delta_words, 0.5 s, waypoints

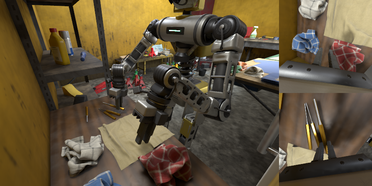R -124 411 628, -7 100 -6, 44 8 89, 13. L 4 322 303, -34 91 -22, 77 41 50, 20. Base. Camera 1269, -1 46 89, 100 2 0

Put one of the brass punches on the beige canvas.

R right 106 up 5 near 135 tipnear 3 cw 23 tipright 1 close 13 L left 4 up 8 near 66 tipnear 4 ccw 1 tipright 2
